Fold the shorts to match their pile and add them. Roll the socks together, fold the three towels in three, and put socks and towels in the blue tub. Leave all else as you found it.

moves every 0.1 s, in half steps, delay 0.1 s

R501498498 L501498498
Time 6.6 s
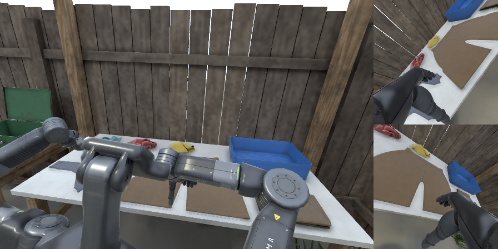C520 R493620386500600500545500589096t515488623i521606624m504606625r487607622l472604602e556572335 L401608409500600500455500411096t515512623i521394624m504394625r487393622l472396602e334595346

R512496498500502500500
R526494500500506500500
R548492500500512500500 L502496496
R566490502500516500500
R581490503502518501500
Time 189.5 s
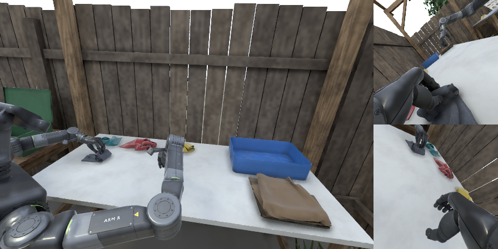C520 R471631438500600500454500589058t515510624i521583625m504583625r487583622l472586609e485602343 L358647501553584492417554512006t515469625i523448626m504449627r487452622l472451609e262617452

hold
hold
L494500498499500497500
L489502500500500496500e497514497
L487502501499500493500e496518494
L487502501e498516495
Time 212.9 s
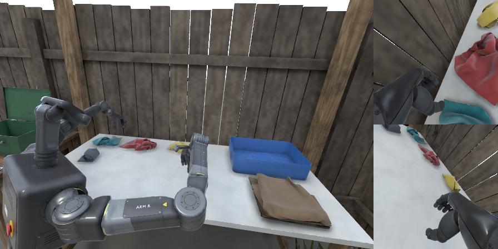C520 R500631446500600500464500593058t515510624i521583625m504583625r487583622l472586609e502603350 L364630574503600503428505430044t515483625i521424625m504424625r488423621l473421609e309602490

hold
L499502508499502502500
L495510517
L492520529497504503500
L491530533496506505500
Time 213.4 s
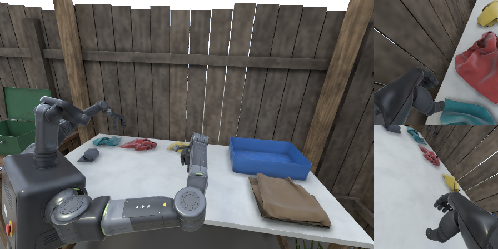C520 R500631446500600500464500593058t515510624i521583625m504583625r487583622l472586609e502603350 L363631576503600503428504431044t515483625i521424625m504424625r488423621l473421609e311602491

L493536527496508505500
L495540517498508506500
L497542507
L498544499
L497536497
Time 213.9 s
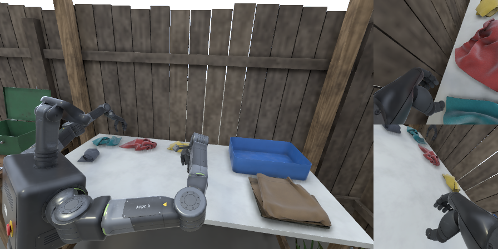C520 R500632446500600500464500593058t515510624i521583625m504583625r487583622l472586609e502603350 L362642582499600499424499435044t515483625i521424625m504424625r488423621l473421609e325604494

L499526497
L502512496
hold
L500496496
hold
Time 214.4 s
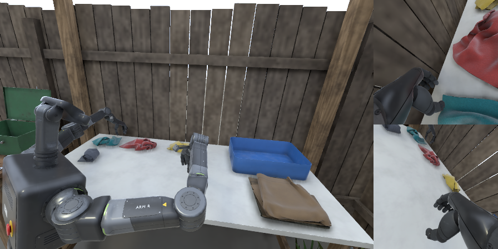C520 R500631446500600500464500593058t515510624i521583625m504583625r487583622l472586609e502603350 L361647582499600500424499435044t515483625i521424625m504424625r488423621l473421609e323607494

hold
L500500496
L500506496
L500514496
L500518496
L498522495
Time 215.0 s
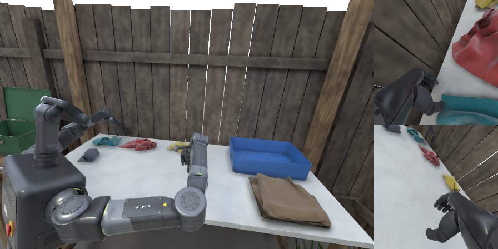C520 R500631446500600500464500593058t515510624i521583625m504583625r487583622l472586609e502603350 L362650582499600500424499435044t515483625i521424625m504424625r488423621l473421609e322608494

L498520495
L498522495
L499520497
L499516497
L500510496
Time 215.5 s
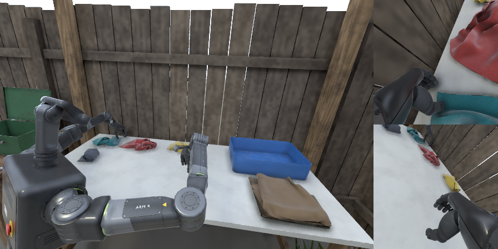C520 R500631446500600500464500593058t515510624i521583625m504583625r487583622l472586609e502603350 L361655582499600500424499435044t515483625i521424625m504424625r488423621l473421609e321611494

hold
hold
L499506497t501500500
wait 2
L497504497t501495500i500505500m500505500r500505500l500504500
L493504495
L492504494i500505500m500505500l500504500
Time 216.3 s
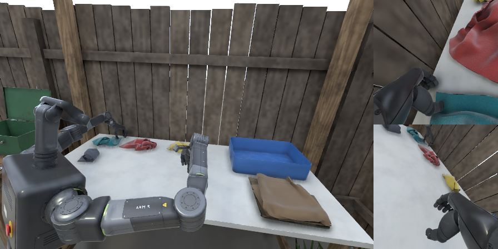C520 R500632446500600500464500593058t515510624i521583625m504583625r487583622l472586609e502603350 L361656581499600500424499435040t514482624i521427625m504426625r488426621l473423609e321612493

L494504493t501496500i500505500m500505500r500504500l500504500
L496504494t500496500i500505500m500505500r500504500l500504500
L494504493i500505500m500505500r500504500l500505500
L494504493t501496500i500505500m500505500r500504500l500505500
L494504493t501496500i500505500m500505500r500504500l500505500
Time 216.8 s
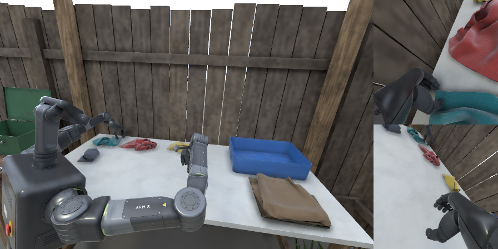C520 R500631446500600500464500593058t515510624i521583625m504583625r487583622l472586609e502603350 L360656580499600500424499435028t514476624i521434626m504433625r488432621l472429609e318612493

L494504493i500506500m500505500r500504500l500505500
L494504493t501497501i500506500m500505500r500504500l500505500
L492504492t501497501i500506500m500505500r500504500l500506500
L494504493t501497501i500506500m500505500r500504500l500506500
L493506495t501496500i500506500m500505500r500504500l500506500
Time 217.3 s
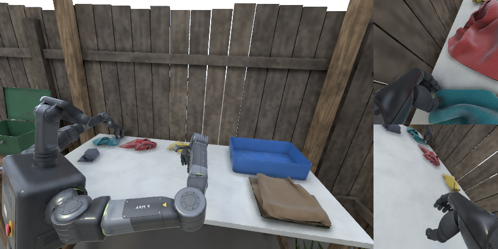C520 R500631446500600500464500593058t515510624i521583625m504583625r487583622l472586609e502603350 L359656579499600500424499435012t514469624i521443626m504442625r488438621l472438609e315612492

L494506493t501495500i500506500m500505500r500504500l500506500
L494506493t501495500i500507499m500505500r500504500l500506500
L494504493t501496500i500507498m500505500r500504500l500506500
L495506496t501495500m500506499r500504500l501506500
Lt501499500i499504499m500502499r500505500
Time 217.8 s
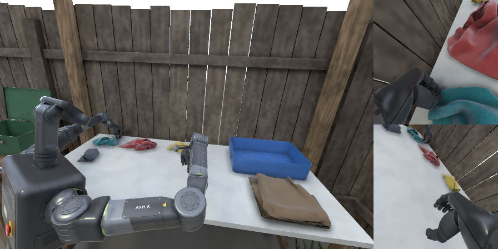C520 R500631446500600500464500593058t515510624i521583625m504583625r487583622l472586609e502603350 L358656578499600500424499435002t514465624i522448626m504448626r488444621l472447610e313613492

Lt502488496i498510496m500504497r500508500
L497506497t503477491i498516493m500507496
Lt504470487i498519491m500509495
hold
Li495516493m501508496
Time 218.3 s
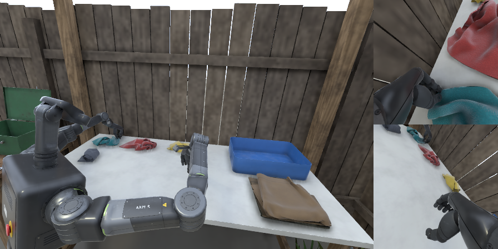C520 R500631446500600500464500593058t515510624i521583625m504583625r487583622l472586609e502603350 L358656578499600500424499435000t514463624i524451625m503450625r488453621l473451610e312613492

Li497518492
hold
hold
L495490496e496490498
L492474492501500498500
L489450489504500495500
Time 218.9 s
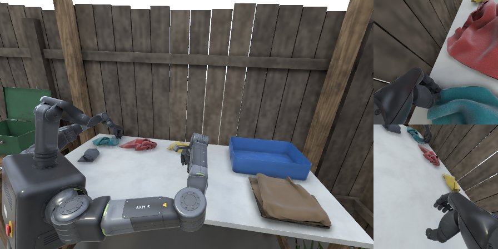C520 R500631446500600500464500593058t515510624i521583625m504583625r487583622l472586609e502603350 L357655578499600500424499435000t513462624i521450626m503449625r488453621l473451610e312612492

L489434485505500493500
L488420482508500492500
L487418479506500492500
L487418479508500490500
L486418477508500490500
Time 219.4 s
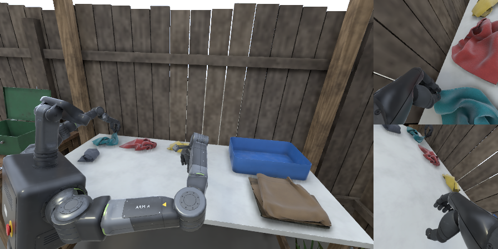C520 R499631446500600500464500593058t515510624i521583625m504583625r487583622l472586609e502603350 L354638575506600505424507435000t513462624i521450626m503449625r488453621l473451610e302607488

L485418474509500489500
L485418474510500487500e466482484
L485420474510500487500
L484418472512500488500
L484420470512500488500
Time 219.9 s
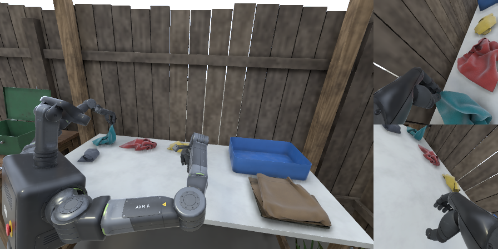C520 R499631446500600500464500593058t515510624i521583625m504583625r487583622l472586609e502602350 L351618569516598514426521436000t512462624i521450626m503449625r488453621l473451610e292604483

L484420470512500486500
L486420470511500485500
L485420468510500487500
L490420468512502488500
L492418468512502486500
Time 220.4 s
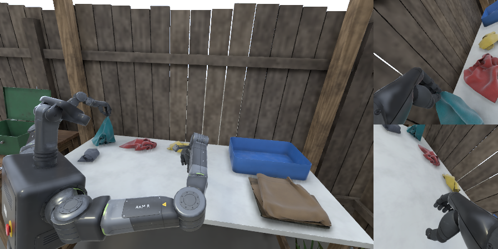C520 R499631446500600500464500593058t515510624i521583625m504583625r487583622l472586609e502603350 L347598562527593523429536439000t512462624i521450626m503449625r488453621l473451610e286602479

L493418469512500486500
L495416470512500486500
L494412472513500484500
L497410471513500484500e496486498
L497410471513500484500e501484498
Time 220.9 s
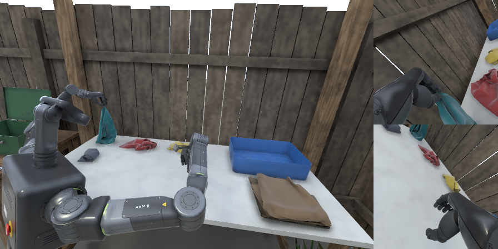C520 R499631446500600500464500593058t515510624i521583625m504583625r487583622l472586609e502602350 L346577556539586533435551444000t512462624i521450626m503449626r488453621l473451610e284600478

L500410470515500485500e503482497
L500418470513500484500
L499426471513500484500
L498452480509500489500
L498480488
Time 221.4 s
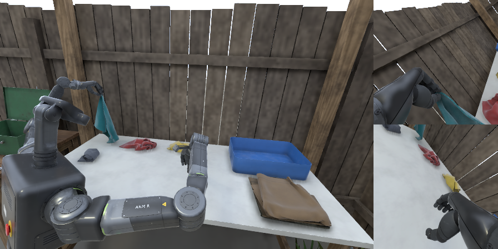C520 R500631446500600500464500593058t515510624i521583625m504583625r487583622l472586609e502602350 L346557550550576543443566451000t512462624i521450626m503449626r488453621l473451610e284597477

hold
hold
L501496498
hold
hold
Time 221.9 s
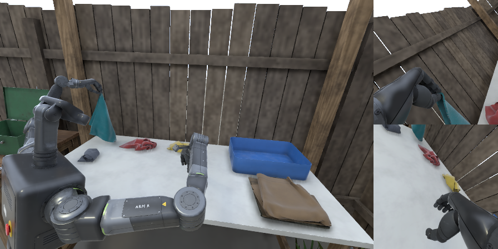C520 R499631446500600500464500593058t515510624i521583625m504583625r487583622l472586609e502602350 L346556550550575543443566451000t512462624i521450626m503449626r488453621l473451610e284597477

hold
hold
hold
hold
hold
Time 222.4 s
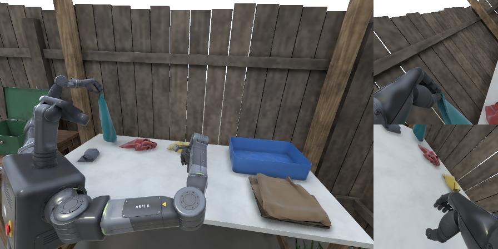C520 R499631446500600500464500593058t515510624i521583625m504583625r487583622l472586609e502602350 L346556550550575543443566451000t512462624i521450626m503449626r488453621l473451610e284597477

hold
hold
hold
hold
hold
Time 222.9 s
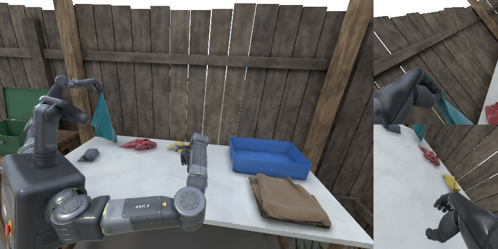C520 R499631446500600500464500593058t515510624i521583625m504583625r487583622l472586609e502602350 L346556550550575543443566451000t512462624i521450626m503449626r488453621l473451610e284597477

hold
hold
hold
hold
hold
